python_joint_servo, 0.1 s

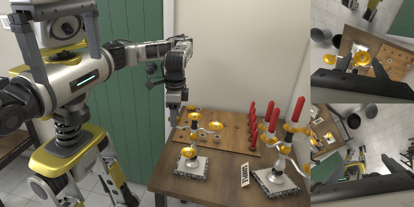R joints 165 39 -116 97 -32 110 -126, 286 -187 533, 0 0 -100, 0 -100 0, 110. L joints 87 54 -81 131 -86 97 -86, 322 175 214, 0 0 -100, -28 96 0, 61. Torso joints 450. Base. Camera 571 -433 648, -41 77 -50, 89 45 -3
right.servo_j([2.875, 0.684, -2.028, 1.685, -0.567, 1.919, -2.192])
right.gripper.move(0.110)
left.servo_j([1.525, 0.934, -1.409, 2.292, -1.510, 1.685, -1.502])
left.gripper.move(0.061)
torso.move(0.450)
base.move(0.000, 0.000, 0.000)

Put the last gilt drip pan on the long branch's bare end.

right.servo_j([2.875, 0.683, -2.028, 1.685, -0.566, 1.919, -2.192])
left.servo_j([1.562, 0.956, -1.374, 2.285, -1.451, 1.719, -1.488])
